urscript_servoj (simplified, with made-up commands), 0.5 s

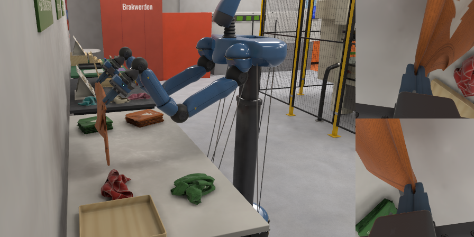R joints -4 57 93 -3 -103 -88, 758 -182 404, 72 0 -69, 69 0 72, 5. L joints 5 57 92 4 -103 -93, 759 259 402, 72 0 -69, -69 0 -72, 4. Torso joints 608. Base. Camera 876 1766 800, -28 -91 -31, -96 29 0
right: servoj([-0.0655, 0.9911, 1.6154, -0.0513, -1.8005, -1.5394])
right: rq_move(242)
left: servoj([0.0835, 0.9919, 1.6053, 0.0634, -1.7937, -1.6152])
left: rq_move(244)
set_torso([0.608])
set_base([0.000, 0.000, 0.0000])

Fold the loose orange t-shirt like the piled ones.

right: servoj([-0.0654, 0.9909, 1.6164, -0.0517, -1.8009, -1.5395])
right: rq_move(237)
left: servoj([0.0835, 0.9912, 1.6071, 0.0633, -1.7932, -1.6150])
left: rq_move(255)
set_base([0.000, 0.000, -0.0003])
